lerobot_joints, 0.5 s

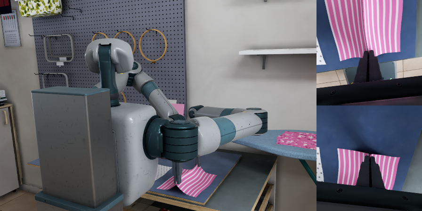R joints 86 21 -92 90 86 -86 70, 636 -59 61, 0 0 -100, -2 -100 0, 2. L joints 114 0 -122 119 98 -52 109, 416 -54 62, 0 0 -100, -2 -100 0, 2. Torso joints 556. Base. Camera -723 -638 657, 85 50 -20, 50 -87 -4
{"right_j1.pos": 86.4, "right_j2.pos": 20.8, "right_j3.pos": -92.1, "right_j4.pos": 89.7, "right_j5.pos": 86.4, "right_j6.pos": -86.5, "right_j7.pos": 70.0, "right_grip.pos": 2, "left_j1.pos": 113.8, "left_j2.pos": -0.3, "left_j3.pos": -122.0, "left_j4.pos": 118.9, "left_j5.pos": 98.2, "left_j6.pos": -51.7, "left_j7.pos": 108.6, "left_grip.pos": 2, "t1.pos": 556.0, "forward.pos": 0.0, "left.pos": 0.0, "turn_left.pos": 0.0}

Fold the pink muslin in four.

{"right_j1.pos": 86.5, "right_j2.pos": 20.8, "right_j3.pos": -91.7, "right_j4.pos": 89.7, "right_j5.pos": 86.6, "right_j6.pos": -86.8, "right_j7.pos": 70.0, "right_grip.pos": 1, "left_j1.pos": 114.1, "left_j2.pos": -0.1, "left_j3.pos": -121.8, "left_j4.pos": 119.0, "left_j5.pos": 98.7, "left_j6.pos": -51.8, "left_j7.pos": 108.2, "left_grip.pos": 4, "t1.pos": 610.9, "forward.pos": -0.1, "left.pos": -0.1, "turn_left.pos": 0.0}
